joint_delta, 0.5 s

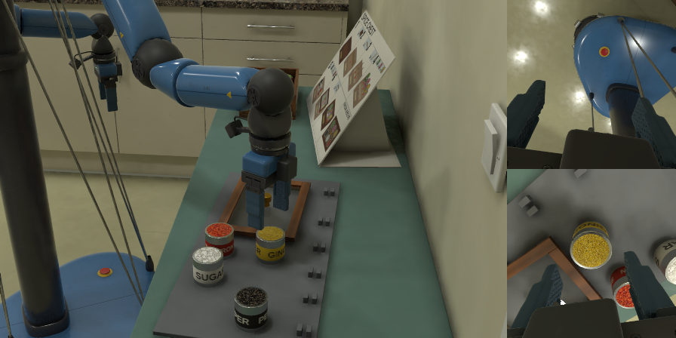R joints 72 33 70 0 -103 -13, 253 -733 951, 0 0 -100, -86 -52 0, 68. L joints 0 -44 124 0 -81 0, 165 216 827, 0 0 -100, 0 -100 0, 94. Torso joints 762. Base. Camera -162 -1616 1542, 35 81 -46, 92 -40 1

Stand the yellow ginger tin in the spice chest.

R500495437500568500500 B500500500
